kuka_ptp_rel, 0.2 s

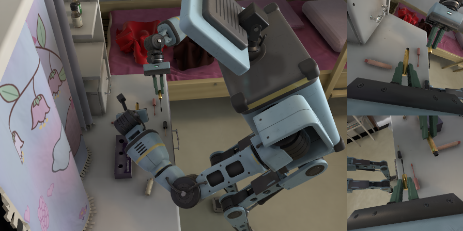R joints 52 76 -34 121 -68 63 -57, 386 -258 814, -3 70 -71, 99 -6 -10, 13. L joints 84 8 -58 84 -97 68 -31, 491 -134 820, -15 -77 -61, -98 4 19, 14. Torso joints 341. Base. Camera 483 800 1805, -10 -67 -73, -99 13 2

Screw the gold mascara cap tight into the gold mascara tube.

R: PTP_REL {A1 14.10, A2 -8.05, A3 -2.74, A4 -6.92, A5 -2.25, A6 16.35, A7 11.30}
R: GRIP(0.0)
L: PTP_REL {A1 -4.23, A2 5.80, A3 3.88, A4 5.74, A5 5.68, A6 0.23, A7 -1.36}
L: GRIP(0.2)
